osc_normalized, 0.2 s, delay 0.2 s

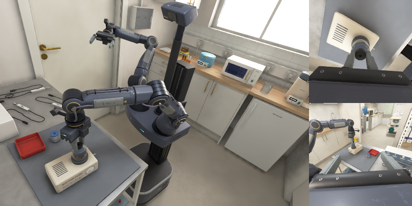R 270 -359 420, 68 70 -22, 72 -69 4, 110. L 608 136 172, 0 0 -100, -88 -48 0, 29. Base. Camera 750 635 755, -62 -56 -55, -75 64 18

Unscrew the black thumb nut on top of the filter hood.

[0.000, 0.000, 0.000, 0.000, 0.000, 0.000, -1.00, 0.000, 0.000, 0.000, 0.000, 0.001, 0.009, 1.00, 0.000, 0.000, 0.000]
